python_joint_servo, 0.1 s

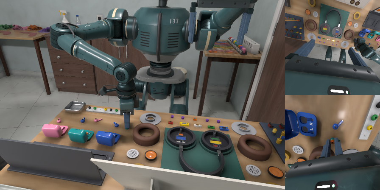R joints 92 27 -108 100 -92 73 -32, 436 -82 826, 1 -1 -100, -96 -28 -1, 14. L joints 136 26 -118 72 -50 99 -141, 492 175 1169, 0 0 -100, 0 -100 0, 110. Torso joints 342. Base. Camera 1017 75 1268, -87 -15 -47, -17 99 1
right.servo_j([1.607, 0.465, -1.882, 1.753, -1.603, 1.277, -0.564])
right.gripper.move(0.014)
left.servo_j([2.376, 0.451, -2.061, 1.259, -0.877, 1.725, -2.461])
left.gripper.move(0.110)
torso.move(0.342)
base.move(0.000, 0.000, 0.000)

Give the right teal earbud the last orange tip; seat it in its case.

right.servo_j([1.597, 0.465, -1.888, 1.748, -1.606, 1.270, -0.567])
right.gripper.move(0.000)
left.servo_j([2.374, 0.447, -2.060, 1.248, -0.876, 1.729, -2.466])
torso.move(0.340)
